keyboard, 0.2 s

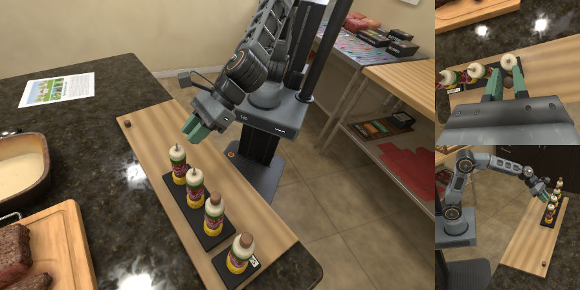R -44 355 360, -62 70 -35, -49 0 87, 21. Base. Camera 552, 4 74 68, 100 -5 0

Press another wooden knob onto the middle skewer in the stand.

> d19 r15 s34 q3 x20
